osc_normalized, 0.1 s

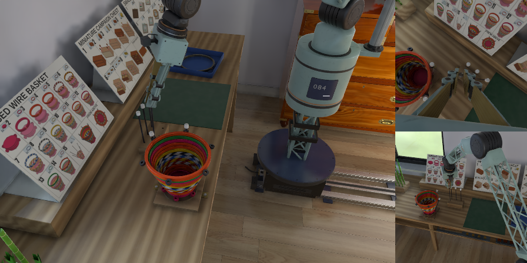R 702 -668 255, 17 -30 -94, -87 -50 0, 13. Base. Camera 1506 -341 859, -74 -15 -66, -20 98 0

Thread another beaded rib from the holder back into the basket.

[0.000, 0.002, 0.022, 0.000, 0.000, 0.000, 0.99, 0.000, 0.000, 0.000]
